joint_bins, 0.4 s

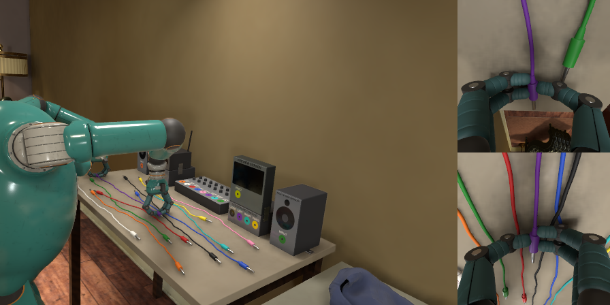R joints 100 30 -102 87 96 -69 72, 447 -40 3, 0 -12 -99, 100 6 -1, 6, tips 0 -11 128, 12 12 129, -12 12 130. L joints 61 88 -74 92 87 -71 23, 409 515 4, -3 15 -99, -100 -4 3, 6, tips 0 11 128, 12 -12 129, -12 -12 130. Torso joints 485. Base. Camera -187 -1140 554, 65 73 -22, 76 -64 9

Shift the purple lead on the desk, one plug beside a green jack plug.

127 127 128 127 127 128 128 0 128 128 128 128 128 128 128 128 128 127 128 128 127 130 129 126 0 128 128 128 128 128 128 128 128 128 128 128 128 128
